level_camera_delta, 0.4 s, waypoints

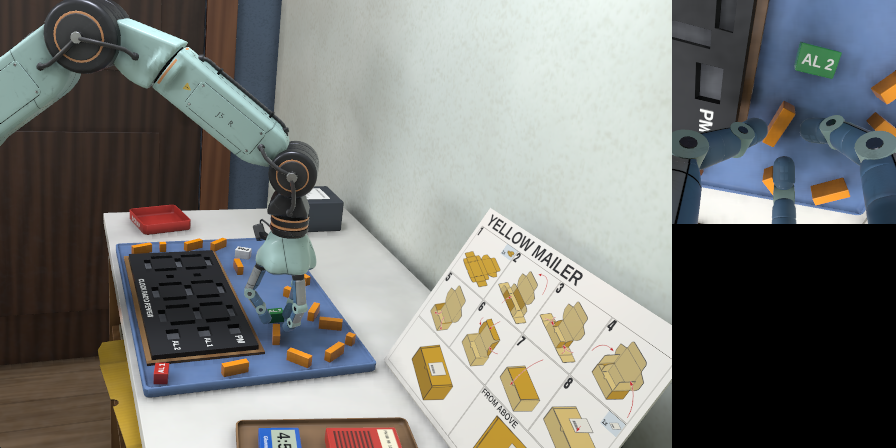R -34 558 1035, -1 100 0, 100 1 8, 30, tips 0 -23 147, 20 11 147, -20 11 147. Base. Camera 1463, 4 35 94, 99 -10 0

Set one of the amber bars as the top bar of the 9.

R500519499500500500493t500505500i496498500m504497500 B500500500
